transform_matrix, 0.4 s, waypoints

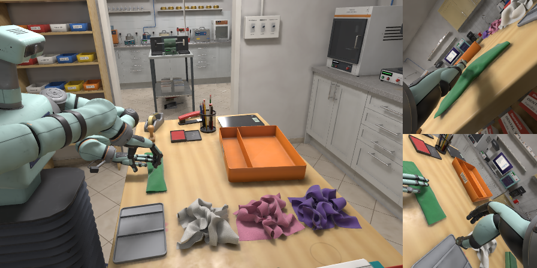R 468 -192 1051, 0 0 -100, 94 34 0, 44, tips 13 11 104, 18 68 106, 3 68 105. L 419 -4 909, 40 2 -92, -92 -4 -40, 24, tips 45 -88 63, 22 -120 82, 3 -128 86. Base. Camera 555 -868 1448, 11 90 -41, 99 -13 -3
right matrix: -0.340 0.940 0.000 0.468 0.940 0.340 0.003 -0.192 0.002 0.001 -1.000 1.051; gripper: 0.044; thumb: 0.013 0.011 0.104; index: 0.018 0.068 0.106; middle: 0.003 0.068 0.105
left matrix: 0.045 -0.916 0.399 0.419 -0.999 -0.042 0.017 -0.004 0.001 -0.400 -0.917 0.909; gripper: 0.024; thumb: 0.045 -0.088 0.063; index: 0.022 -0.120 0.082; middle: 0.003 -0.128 0.086
base: 0.000 0.000 0.000

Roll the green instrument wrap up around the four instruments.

right matrix: -0.340 0.940 0.000 0.468 0.940 0.340 0.002 -0.192 0.002 0.001 -1.000 1.051; middle: 0.004 0.068 0.106
left matrix: 0.054 -0.903 0.427 0.417 -0.999 -0.047 0.025 -0.003 -0.002 -0.428 -0.904 0.904; thumb: 0.047 -0.087 0.063; index: 0.022 -0.120 0.081
